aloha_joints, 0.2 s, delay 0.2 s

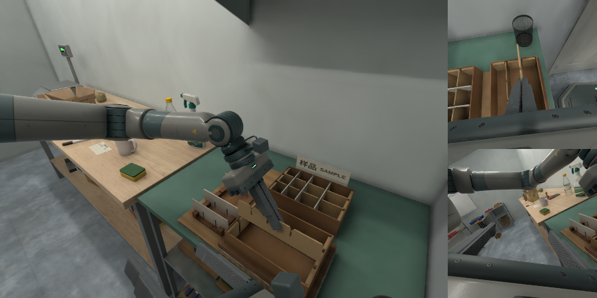R joints -4 11 6 133 -82 93 -17, 349 -60 230, -3 99 -13, 83 -5 -56, 128. L joints 64 20 -75 97 -106 62 -13, 596 -107 146, 6 -59 -81, -99 -10 0, 2. Torso joints 825. Camera 266 -288 573, 58 63 -51, 71 -70 -4
[1.116, 0.347, -1.316, 1.690, -1.854, 1.084, -0.235, 0.02, -0.075, 0.199, 0.106, 2.317, -1.435, 1.616, -0.297, 1.00, 0.825]

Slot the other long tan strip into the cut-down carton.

[1.092, 0.348, -1.321, 1.667, -1.849, 1.062, -0.273, 0.00, -0.076, 0.199, 0.106, 2.317, -1.435, 1.616, -0.297, 1.00, 0.825]
